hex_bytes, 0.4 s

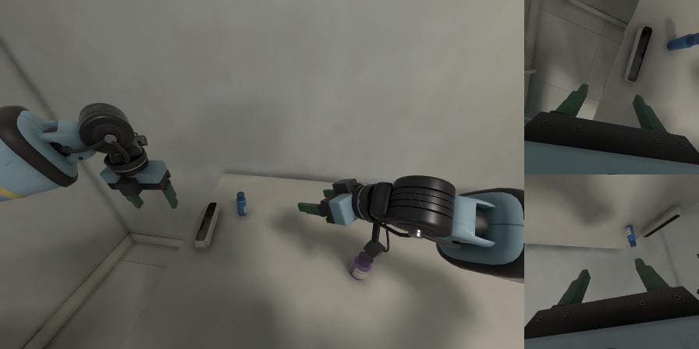R 136 302 326, -45 58 68, -84 0 -55, 81. L -271 312 327, 0 99 14, 100 0 0, 81. Base. Head 0 34. Camera 521, 0 57 82, 100 0 0

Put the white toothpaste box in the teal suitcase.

80080080080080080043980080080080080080044581689D807800800
